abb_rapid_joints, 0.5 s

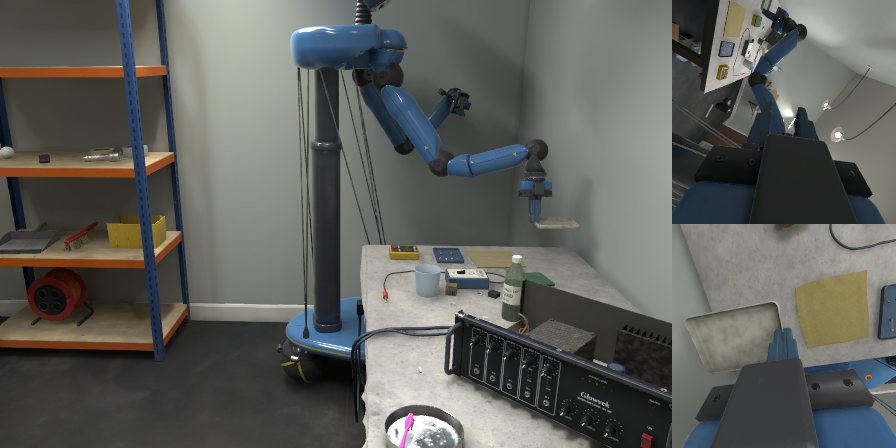R joints 36 31 78 -14 -102 61, 497 -583 895, -5 -25 -97, -98 18 0, 1. L joints 7 26 112 96 -109 65, 471 53 1198, -17 -97 -17, 27 -21 94, 34. Torso joints 673. Base. Camera -382 -2207 1393, 13 95 -28, 99 -14 0
T_ROB_R: MoveAbsJ [36.1,30.6,78.1,-13.7,-102.2,60.7], vmax, fine, tool0;
T_ROB_R: g_MoveTo 0.8;
T_ROB_L: MoveAbsJ [7.1,25.8,111.9,95.9,-108.8,64.6], vmax, fine, tool0;
T_ROB_L: g_MoveTo 34.2;
Set_torso [673.0];
Set_base [0.0,0.0,0.0];

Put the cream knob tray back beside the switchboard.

T_ROB_R: MoveAbsJ [45.5,42.4,66.3,-11.9,-99.1,48.6], vmax, fine, tool0;
T_ROB_R: g_MoveTo 0.2;
